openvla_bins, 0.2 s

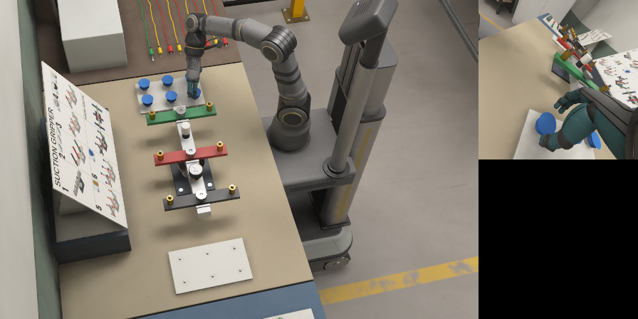R -147 -238 2115, -4 57 82, -19 80 -57, 50, tips 12 8 104, 20 71 106, 6 70 105. Base. Camera 2491, 5 -57 -82

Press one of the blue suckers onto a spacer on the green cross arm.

128 131 133 128 128 128 159 128 128 128 128 128 128 128 128 128 128 128 128
